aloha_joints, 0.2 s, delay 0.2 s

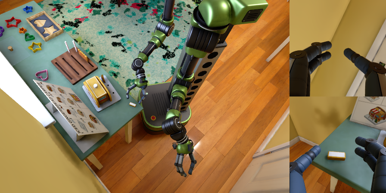R joints -42 -12 94 71 -55 7, 357 184 813, 54 78 -30, 84 -51 18, 67, tips 0 -43 146, 12 42 147, -12 41 147. L joints 59 -8 121 -52 -83 -29, 207 696 969, 14 92 -36, -93 0 -36, 24, tips 0 21 145, 12 -20 147, -12 -20 147. Torso joints 616. Base. Camera 493 748 1927, -17 -45 -88, -97 22 7
[1.030, -0.148, 2.109, -0.915, -1.441, -0.502, 0.19, 0.000, 0.021, 0.145, 0.012, -0.020, 0.147, -0.012, -0.020, 0.147, -0.736, -0.217, 1.636, 1.240, -0.953, 0.126, 0.53, 0.000, -0.043, 0.146, 0.012, 0.042, 0.147, -0.012, 0.041, 0.147, 0.616, 0.000, 0.000, 0.000]

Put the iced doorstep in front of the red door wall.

[1.030, -0.148, 2.109, -0.916, -1.441, -0.502, 0.19, 0.000, 0.021, 0.145, 0.012, -0.020, 0.147, -0.012, -0.020, 0.147, -0.742, -0.177, 1.527, 1.284, -0.926, 0.048, 0.34, 0.000, -0.029, 0.146, 0.012, 0.028, 0.147, -0.012, 0.028, 0.147, 0.616, 0.000, 0.000, 0.000]
